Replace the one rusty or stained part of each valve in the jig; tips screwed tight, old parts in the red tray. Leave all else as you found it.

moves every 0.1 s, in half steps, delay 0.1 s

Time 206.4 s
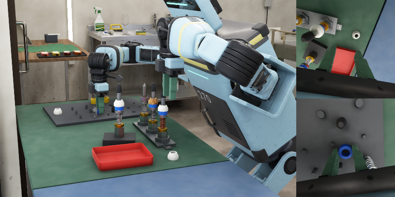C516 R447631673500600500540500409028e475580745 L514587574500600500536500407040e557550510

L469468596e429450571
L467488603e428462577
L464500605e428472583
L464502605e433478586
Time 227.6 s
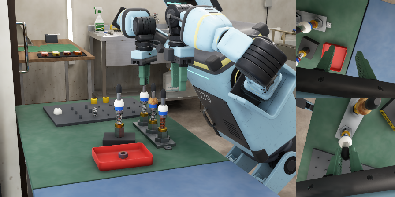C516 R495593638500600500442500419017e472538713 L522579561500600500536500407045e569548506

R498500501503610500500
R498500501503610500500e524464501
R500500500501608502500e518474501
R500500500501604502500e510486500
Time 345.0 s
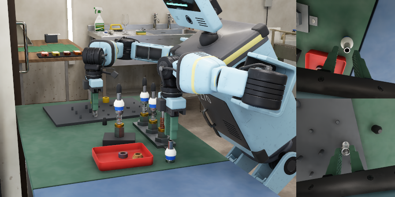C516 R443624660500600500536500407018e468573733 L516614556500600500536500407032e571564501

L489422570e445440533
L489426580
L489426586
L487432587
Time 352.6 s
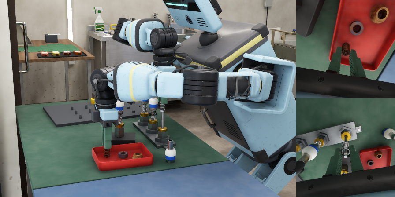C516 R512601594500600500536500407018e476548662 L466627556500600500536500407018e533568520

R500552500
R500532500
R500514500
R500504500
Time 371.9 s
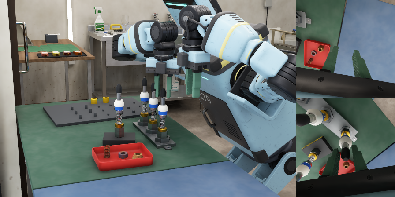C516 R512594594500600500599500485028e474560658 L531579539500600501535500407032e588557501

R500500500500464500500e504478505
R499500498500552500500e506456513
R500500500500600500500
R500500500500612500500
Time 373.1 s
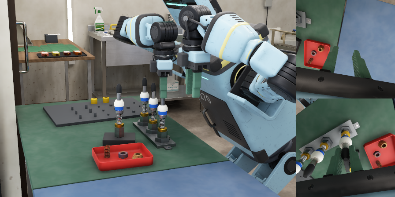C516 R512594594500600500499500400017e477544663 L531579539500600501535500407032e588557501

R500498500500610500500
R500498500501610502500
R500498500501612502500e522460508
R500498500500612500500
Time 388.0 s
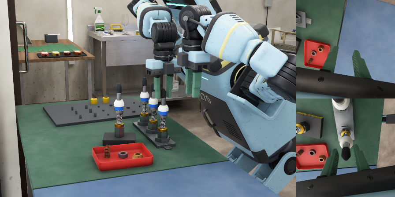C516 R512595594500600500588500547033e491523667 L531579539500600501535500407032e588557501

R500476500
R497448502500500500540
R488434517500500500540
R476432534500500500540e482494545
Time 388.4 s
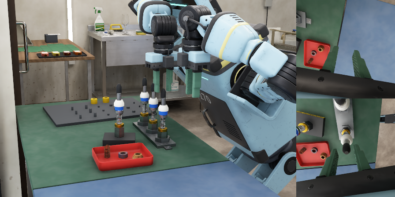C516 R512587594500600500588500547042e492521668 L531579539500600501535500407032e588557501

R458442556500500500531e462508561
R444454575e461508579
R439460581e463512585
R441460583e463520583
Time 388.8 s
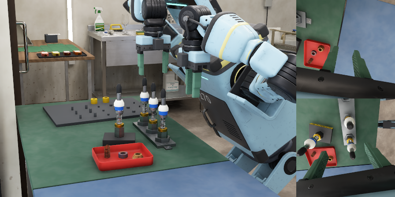C516 R502575607500600500588500547080e486521681 L531579539500600501535501407032e588557501

R439462581e472518581
R440462578
R453468566
R466476547
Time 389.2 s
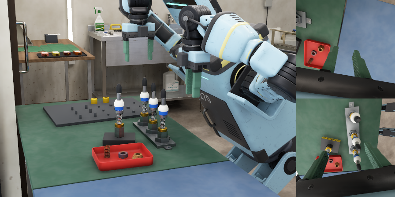C516 R489567625500600500588500547080e480525699 L531579539500600501535501407032e588557501

R483488524
hold
hold
hold
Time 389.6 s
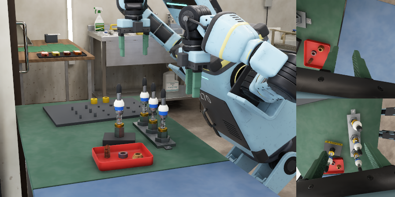C516 R485564629500600500588500547080e480525705 L531579539500600501535500407032e588557501

R500500500
hold
hold
hold
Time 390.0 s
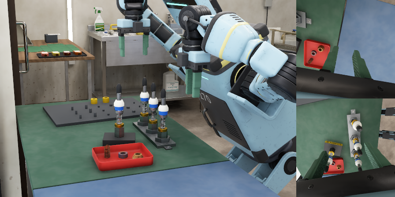C516 R485564629500600500588500547080e480525705 L531579539500600501535500407032e588557501

hold
hold
hold
hold
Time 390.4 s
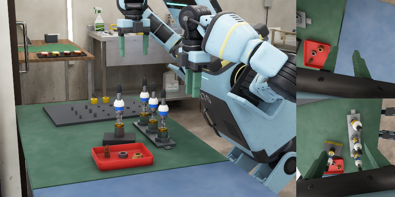C516 R485564629500600500588500547080e480525705 L531579539500600501535500407032e588557501

done
